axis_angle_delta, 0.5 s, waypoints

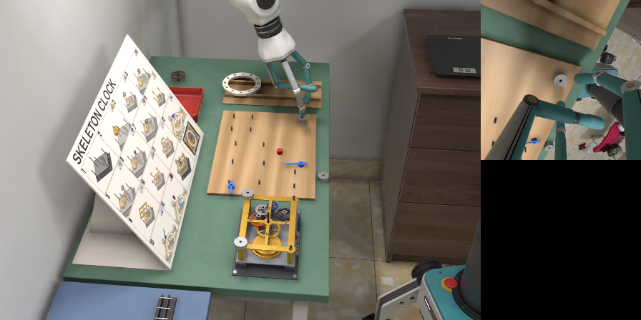R 461 -290 50, -31 14 -94, -86 37 35, 61, tips 0 53 154, 25 14 200, -25 14 200. Base. Camera 770 931 946, -10 -76 -65, -99 15 -2

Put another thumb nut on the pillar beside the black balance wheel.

position: -0.9 0.4 -0.8; rotation: -0.42 -0.91 0.03 19.8; gripper: 3.7; thumb: 0.0 -7.9 4.6; index: -0.3 -0.2 -0.1; middle: 0.4 -0.1 -0.1
base: 0.0 0.0 0.0
